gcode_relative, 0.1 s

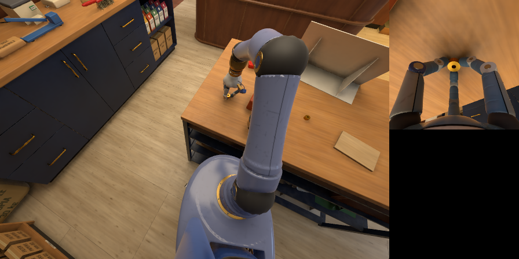R 569 50 18, 0 0 -100, -3 100 0, 24, tips 0 -20 146, 17 10 146, -17 9 146. Base. Head 8 62. Camera 4 160 627, 47 6 -88, 14 -99 0

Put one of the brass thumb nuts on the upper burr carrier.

G91 G1 X0.0 Y0.0 Z0.0 A0.0 B0.0 C0.0 S6.9
M100 (thumb) 0.0 4.0 -1.3
M100 (index) -5.0 -3.0 -2.7
M100 (middle) 4.4 -3.0 -1.6
